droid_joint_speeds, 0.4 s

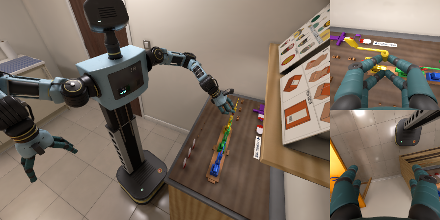R joints 64 134 -49 135 -62 92 98, 225 -430 1269, 0 0 -100, 0 100 0, 112, tips 19 -66 131, 19 66 131, -19 66 131, -19 -66 131. L joints 31 69 -42 118 29 -70 157, 545 362 1120, 66 24 -71, 33 -94 -1, 8, tips 19 12 130, 19 -12 131, -19 -6 129, -19 6 129. Torso joints 885. Base. Camera 704 -376 1725, -51 55 -66, 76 65 -3

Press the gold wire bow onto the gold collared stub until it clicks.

[0.00, 0.00, 0.00, 0.00, 0.00, 0.00, 0.00, 0.00, 0.000, 0.000, 0.000, 0.000, 0.000, 0.000, 0.000, 0.000, 0.000, 0.000, 0.000, 0.000, -0.03, -0.01, -0.02, -0.03, -0.06, 0.02, 0.02, 1.00, 0.000, 0.000, 0.000, 0.000, 0.000, 0.000, 0.000, 0.000, 0.000, 0.000, 0.000, 0.000, 0.000, 0.000, 0.000, 0.000]
